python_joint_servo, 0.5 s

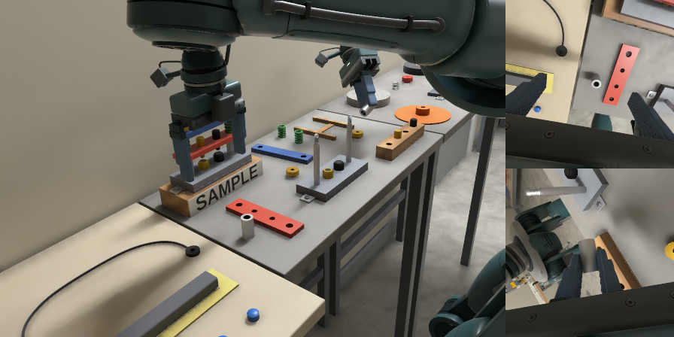R joints 79 46 -92 86 -55 90 -24, 398 -176 114, -54 42 -73, 65 -33 -68, 21. L joints 115 58 -123 109 -81 75 -134, 431 289 152, 0 0 -100, 0 -100 0, 110. Torso joints 442. Base. Camera -59 717 456, 61 -65 -45, -75 -66 -7
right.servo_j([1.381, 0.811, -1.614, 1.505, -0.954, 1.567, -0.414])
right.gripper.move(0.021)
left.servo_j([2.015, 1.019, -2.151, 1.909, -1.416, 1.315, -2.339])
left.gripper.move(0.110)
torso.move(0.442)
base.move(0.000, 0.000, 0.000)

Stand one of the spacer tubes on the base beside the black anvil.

right.servo_j([1.533, 0.648, -1.745, 1.470, -0.732, 1.568, 0.541])
right.gripper.move(0.000)
